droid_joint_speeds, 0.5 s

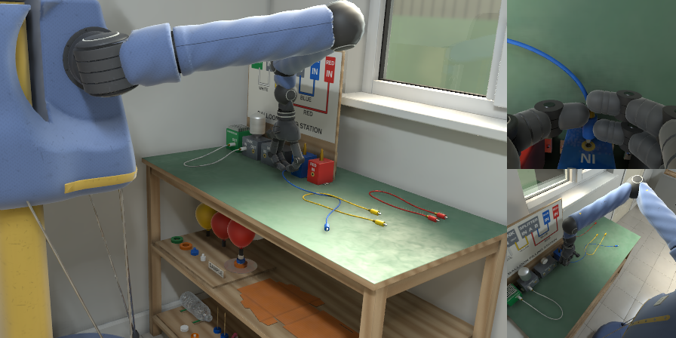R joints 103 24 -112 107 -70 2 74, 731 -47 32, 8 0 -100, -14 99 -1, 0, tips 0 -14 161, 15 5 160, -15 13 162. Torso joints 579. Base. Camera -303 -1513 571, 50 82 -29, 86 -51 4

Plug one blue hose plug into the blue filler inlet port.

[0.01, -0.02, -0.02, -0.08, 0.03, 0.03, -0.06, 1.00, 0.000, 0.003, -0.003, 0.000, -0.002, -0.002, 0.000, -0.001, -0.002, 0.000, 0.000, 0.000, 0.000]
